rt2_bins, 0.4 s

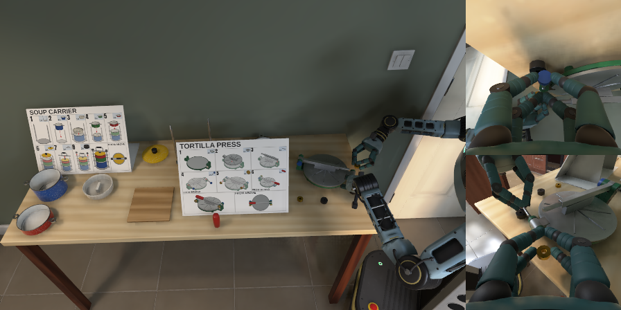R 402 -181 47, 34 82 -47, 92 -38 0, 0, tips 19 -5 130, 19 9 131, -19 19 131, -19 -18 131. L 397 -56 46, 13 -63 -76, 99 14 5, 15, tips 18 17 130, 19 -14 130, -19 -5 131, -19 4 131. Base. Camera 447 894 1080, 32 -63 -71, -90 -43 -4

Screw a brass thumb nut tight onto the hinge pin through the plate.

0 128 128 128 128 128 128 255 128 128 128 128 128 128 128 128 128 128 128 128 130 127 128 128 128 128 254 128 128 128 128 128 128 128 128 128 128 128 128 128 128 128
